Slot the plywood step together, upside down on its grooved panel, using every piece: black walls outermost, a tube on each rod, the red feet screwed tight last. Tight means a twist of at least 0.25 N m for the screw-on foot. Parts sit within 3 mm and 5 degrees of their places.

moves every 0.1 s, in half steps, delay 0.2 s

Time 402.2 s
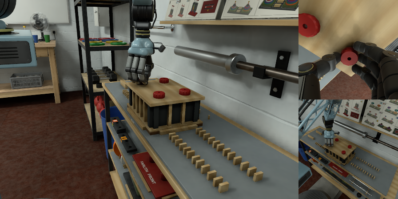C520 R492561485498600502440500420035t500472675i530518675m500531678r470520675e474401414

R492498499500602500500t500507498i500504502m500491499r500504502
R491498501498602499500t500505498i500505501m500493498r500505501
R493498502498602499500t500504499i500504501m500494499r500504501
R492500504499604497500i500503501r500503501
R494498504501606498500t500508498i500501500m500493498r500501500
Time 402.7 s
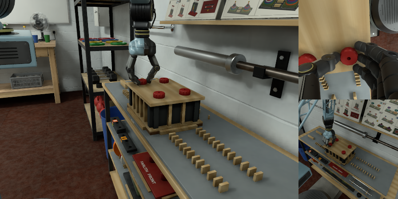C520 R492561485499600502400499495036t500470676i530522677m500530678r470524677e466394425

R494498504500608500500t500511497i500498500m500492498r500498500
R494500504500612500500r500498499
R494500504500614500500
R493498506500616500500
R493500506500616500500t500510497
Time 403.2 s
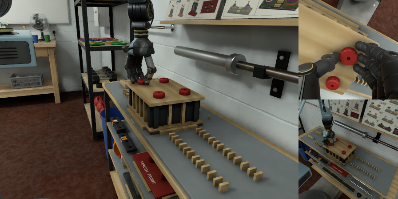C520 R492561485501600501438500579036t500470676i530522677m500529678r470524677e457388439

R493500506498616499500t500509498i500501500r500501501
R495498507498618499500m500493499
R495498507500618500500t500508498
R496500505500616500500
R496500505498616499500t500507498i500501500m500494498
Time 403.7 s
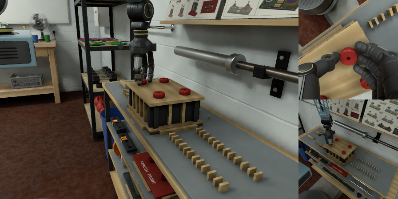C520 R492561485501600499535500594036t500470676i530523677m500530678r470524677e448386452

R495500507498618499500r500501499
R496500505498618499500t500506499m500494499r500501500
R496498505500616500500i500501500
R498498506500608500500t500504499m500495499
R499500504501576498500t500501500i500499500m500498500r500499500
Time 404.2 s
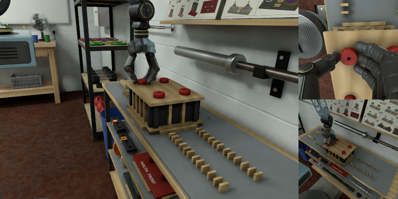C520 R492561485500600498598501518036t500471676i530524677m500531678r470525677e441387464

R497500503499540497500t500499500i500499500m500500499r500499500
R497498503498514499500t500499500i500501500r500501500
Rt500499500m500501500
Rt500498500i500503500r500502500
Rt500496500i500504500m500503500r500504500
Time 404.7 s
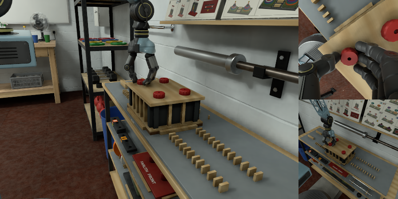C520 R492561485499600498596500472039t500470676i530524677m500532678r470525677e436388470

Rt500493499i500510500m500507499r500508500
Rt500493500i500509501m500506500r500508501
R497498501500496500500t500499500i500503501m500499500r500502501
R497498501500460500500t500498500i500503500m500499500r500503500
R497498501500416500500t500497500i500504500m500501500r500504500
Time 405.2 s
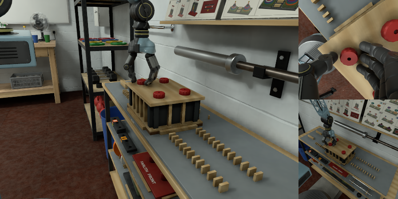C520 R492561485499600498596500472051t500464676i530533678m500538678r470533678e437388470

R497498501500388500500m500502500
R497498501500382500500m500501500
R497498501500382500500
R497498501500384500500
R498498499500384500500
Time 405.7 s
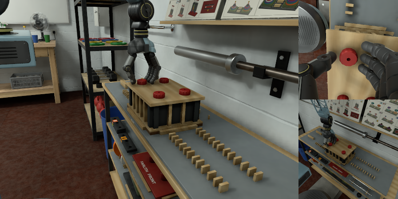C520 R492561485500600498591500541054t500461676i530537678m500538678r470537678e442387462

R497498501500384500500
R497498501500384500500
R495498502500384500500
R495500502500384500500
R496500501500384500500
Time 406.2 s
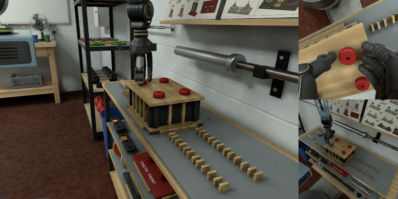C520 R492561485502600500500500600054t500461676i530537678m500538678r470537678e449386451

R497500501500386500500
R497500501500390500500
R497500501500392500500
R497500501500394500500
R497500501500394500500
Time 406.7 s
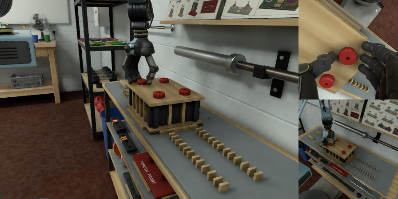C520 R492561485501600501415500552054t500461676i530537678m500538678r470537678e458389438

R497500501500398500500
R497500501500400500500
R497500503500402500500
R497500503500402500500t500501500i500499500m500499500r500499500
R497500501500402500500t500505500i500496500m500495500r500495500
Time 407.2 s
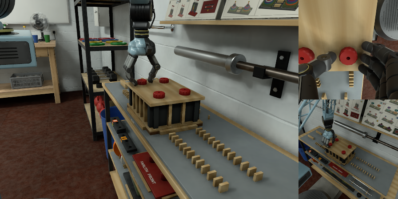C520 R492561485500600502407500463054t500461676i530537678m500538678r470537678e467394424

R496500501500404500500t500508500i500492500m500492500r500492500e554560422
R497500501500424500500t500506500i500490500m500490500r500495500
R497500503500460500500t500505500i500496500m500495500r500495500
Rt500501500i500496500m500495500r500496500
R495498502t500507498m500497499r500497499
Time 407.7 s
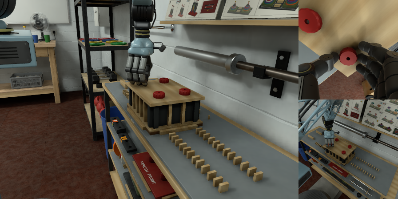C520 R492561485498600501460500409040t500467676i530529678m500530678r470531678e475403412

Rt500514495i500494498m500492497r500494498
Rt500521493i500492497m500489496r500491497
Rt500519494m500489497r500493498
R496498501500522500500t500519494i500494499m500486497r500494499
R494498498500558500500m500484497r500496500
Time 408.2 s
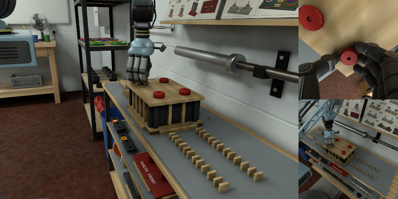C520 R492561485498600501461500408036t500471675i530522676m500531678r470522676e476403411

R494498498500586500500t500516495i500498500m500485497r500498500
R492498499500598500500t500514496i500501501m500485497r500500501
R492498499500602500500t500510497i500503501m500489498r500503501
R492498499500602500500t500508498i500504501m500491498r500504501
R493500502500602500500t500506498i500504501m500492498r500504501
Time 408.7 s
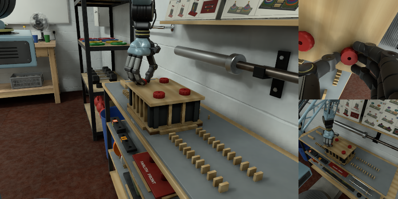C520 R492561485499600502416500446036t500472675i530519676m500531678r470518676e471398418

R493500502498604499500t500506499i500504501m500493499r500504501
R492500504498606499500m500492499
R492500504500606500500t500509498i500501500m500491498r500501500
R494500504500608500500i500499500
R494500504500612500500i500499500
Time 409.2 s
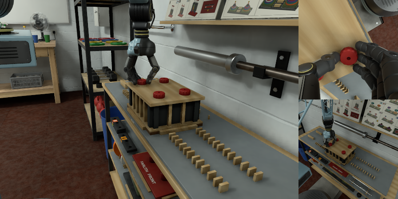C520 R492561485500600502406500533037t500470676i530524677m500530679r470523677e462391431

R494500504498614499500m500492498
R494500504498616499500
R493500506500618500500t500508498i500501500
R493500506501618498500m500493498
R496500505500616500500
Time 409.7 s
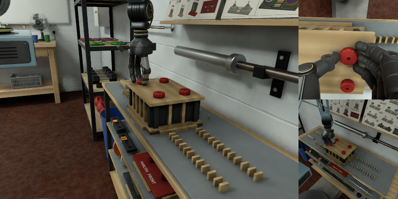C520 R492561484501600500476500597037t500470676i530523677m500530679r470523677e453387445

R495500507500616500500
R496500505500618500500
R495500507498618499500
R495500507498618499500
R496500505498616499500t500509497i500499500m500491498r500499500
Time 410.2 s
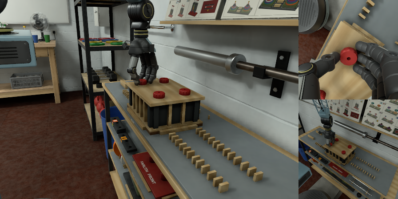C520 R492561484501600499571500570037t500470676i530524677m500530678r470523677e445386457

R496500505501616498500
R498500506501606498500t500506499m500494499
R499498504500572500500t500501500i500501500m500498500r500501500
R499500504498538499500t500499500m500499500
Rt500498500i500502500m500500499r500502500
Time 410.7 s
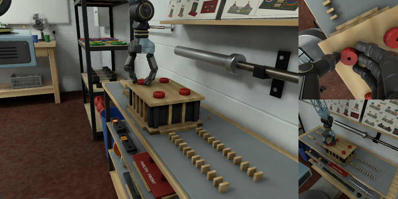C520 R492561485499600499598500482037t500471676i530523677m500531679r470522677e438387467

R497500503500504500500i500502500m500501500r500502500
Rt500498500i500502500m500501500r500502500
Rt500496500i500504500m500503500r500504500
Rt500493500i500509501m500507500r500510501
Ri500509501m500507499
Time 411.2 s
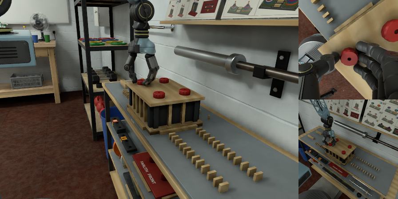C520 R492561485499600498596500472042t500468676i530526677m500533679r470525677e438388469

R497498501500492500500t500499500i500504501m500503500r500504501
R497498501500454500500t500498500i500504500m500503499r500504500
R497498501498412499500t500497500i500504500m500501500r500504500
R497498501499388497500t500497500i500505500m500499500
R497498501500382500500i500503500
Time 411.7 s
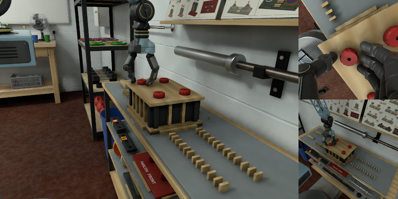C520 R492561485499600498600501492053t500463676i530534678m500539678r470534678e439387468

R496498501500384500500
R497498501500384500500m500499500
R497498501500384500500
R497498501500384500500
R497498501500384500500
